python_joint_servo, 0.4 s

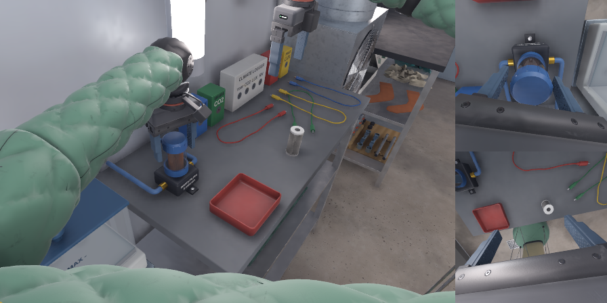R joints 88 46 -74 123 -84 103 -103, 625 -144 280, 0 0 -100, 0 -100 0, 110. L joints 87 37 -93 105 86 -86 -128, 756 89 105, 0 0 -100, 28 96 0, 76. Torso joints 652. Base. Camera 355 485 562, 42 -65 -64, -81 -58 6
right.servo_j([1.537, 0.809, -1.290, 2.148, -1.458, 1.797, -1.793])
right.gripper.move(0.110)
left.servo_j([1.527, 0.645, -1.629, 1.830, 1.506, -1.494, -2.231])
left.gripper.move(0.076)
torso.move(0.652)
base.move(0.000, 0.000, 0.000)

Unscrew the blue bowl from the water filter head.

left.servo_j([1.524, 0.644, -1.627, 1.828, 1.503, -1.499, -2.544])
left.gripper.move(0.040)
